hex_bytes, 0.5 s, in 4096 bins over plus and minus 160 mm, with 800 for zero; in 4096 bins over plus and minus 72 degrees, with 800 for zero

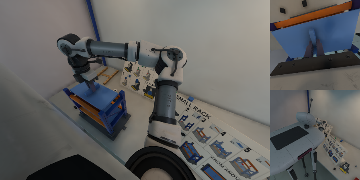R -232 346 345, 0 100 0, 85 0 -52, 11. Base. Head 32 46. Camera 641, 0 72 70, 100 0 0

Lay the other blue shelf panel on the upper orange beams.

8037FD9BC800800800FEE800800800800800
